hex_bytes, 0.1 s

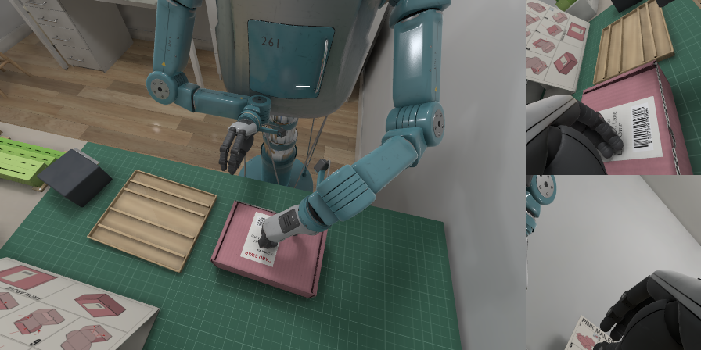R -68 466 301, -28 37 -88, -20 -93 -32, 13, tips 15 33 124, 21 60 125, 4 61 126. L 53 539 163, 13 99 3, 96 -13 25, 35, tips 16 -21 124, 21 -70 125, 4 -71 125. Base. Camera 630, 1 86 52, 100 -1 0

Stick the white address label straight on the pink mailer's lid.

800800800800800800B948007C08008008408008008408008108157B680080080097F800800800800800800800800800800800800
